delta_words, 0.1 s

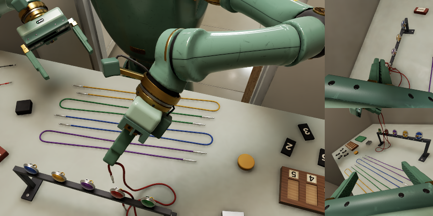R -229 508 511, 58 45 -69, -80 13 -59, 110. L -85 455 232, -57 68 -46, 8 60 80, 3. Camera 699, 0 81 59, 100 0 0

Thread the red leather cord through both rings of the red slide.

R right 0 L down 2 near 2 open 1
